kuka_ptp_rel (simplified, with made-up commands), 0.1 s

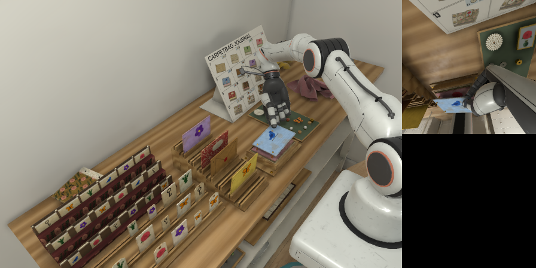R joints 36 73 46 -45 129 -28, 497 -265 880, -65 73 -20, -2 -28 -96, 0, tips 21 57 176, 23 74 178, 9 64 89, -14 60 79, -31 60 72. Torso joints 583. Base. Camera 62 594 1634, 53 -55 -65, -74 -67 -3

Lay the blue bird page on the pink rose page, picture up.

PTP_REL {A1 -0.14, A2 -0.74, A3 1.08, A4 0.41, A5 -1.16, A6 1.10}
SET_thumb({thumb_x 1.9, thumb_y 1.0, thumb_z -0.7})
SET_ring({ring_x -0.8, ring_y 1.6, ring_z 0.3})
